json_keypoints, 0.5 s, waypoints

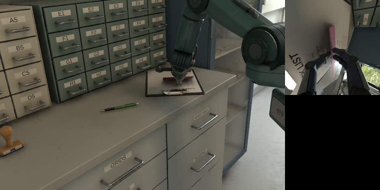R 318 -555 36, -6 -82 -57, -3 -57 82, 2, tips 0 -9 122, 10 7 123, -10 7 123. Camera 474 516 412, 0 -92 -38, -100 3 -6
{"arm": {"points": [324.8, -457.0, 104.4, 318.0, -548.9, 26.8, 317.3, -561.4, 44.6], "thumb": [0.0, -9.3, 122.0], "index": [9.7, 6.8, 123.3], "middle": [-9.7, 6.8, 123.1]}}

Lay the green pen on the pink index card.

{"arm": {"points": [325.8, -443.2, 116.1, 320.5, -518.6, 20.3, 318.6, -547.3, 53.0], "thumb": [0.0, -19.5, 121.9], "index": [9.7, 18.5, 123.2], "middle": [-9.7, 18.6, 123.0]}}
